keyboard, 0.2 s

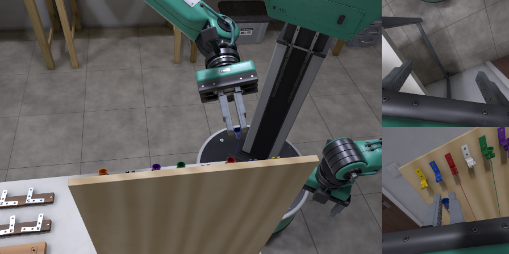R 113 457 383, 15 20 -97, -96 25 -9, 12. L 376 797 415, 0 100 0, 90 0 -44, 110. Base. Camera 923, 5 77 64, 100 -7 0

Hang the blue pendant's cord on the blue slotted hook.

R> d10 r22 s16 k6 q2 j10 x4
